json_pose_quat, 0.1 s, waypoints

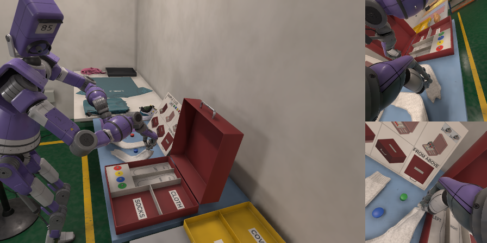R 577 -102 88, -7 0 -100, 100 5 -7, 0, tips 15 41 124, 24 50 126, 5 44 123, -10 43 56. L 381 -1 88, 2 -2 -100, -60 80 -3, 0, tips 15 -47 121, 25 -52 126, 4 -50 125, -10 -41 60. Base. Camera 351 -1182 806, 32 84 -44, 95 -31 10
{"right": {"position": [0.577, -0.102, 0.088], "rotation": [0.026, -0.689, -0.724, 0.022], "gripper": 0.000, "thumb": [0.015, 0.041, 0.124], "index": [0.024, 0.050, 0.126], "middle": [0.005, 0.044, 0.123], "ring": [-0.010, 0.043, 0.056]}, "left": {"position": [0.381, -0.001, 0.088], "rotation": [0.005, -0.319, 0.948, -0.014], "gripper": 0.000, "thumb": [0.015, -0.047, 0.121], "index": [0.025, -0.052, 0.126], "middle": [0.004, -0.050, 0.125], "ring": [-0.010, -0.041, 0.060]}, "base": [0.000, 0.000, 0.000]}

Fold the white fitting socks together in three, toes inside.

{"right": {"position": [0.577, -0.103, 0.087], "rotation": [0.026, -0.691, -0.722, 0.024], "thumb": [0.017, 0.062, 0.115], "index": [0.020, 0.038, 0.121], "middle": [0.005, 0.037, 0.119]}, "left": {"position": [0.381, -0.002, 0.088], "rotation": [0.005, -0.321, 0.947, -0.011], "thumb": [0.014, -0.044, 0.121], "index": [0.025, -0.050, 0.125]}}
